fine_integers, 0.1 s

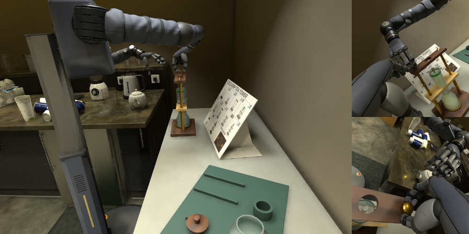R 509 116 1184, 0 0 -100, -70 71 1, 23, tips 15 25 124, 24 64 125, 6 63 125, -10 40 67, -21 39 60. L 405 256 1191, 20 -52 -83, -53 65 -54, 96, tips 15 12 123, 21 -106 124, 4 -106 125, -13 -107 122, -28 -104 102. Camera 27 -992 1383, 34 86 -37, 92 -39 -7
50941,11583,118418,11904,-29050,-86,2289,1505,2539,12425,2400,6380,12507,582,6276,12512,-999,4029,6667,-2138,3909,6003,40511,25582,119089,-9289,28252,-9117,9600,1506,1199,12309,2110,-10567,12423,398,-10621,12529,-1253,-10690,12154,-2813,-10438,10222

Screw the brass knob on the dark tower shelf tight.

50958,11610,118309,7086,-30602,49,576,1605,3439,12325,2300,6180,12507,585,6016,12491,-999,4029,6467,-2138,3909,5903,40523,25651,119052,-9295,28256,-9121,9600,1502,1195,12310,2112,-10563,12424,395,-10617,12530,-1257,-10692,12153,-2817,-10435,10224
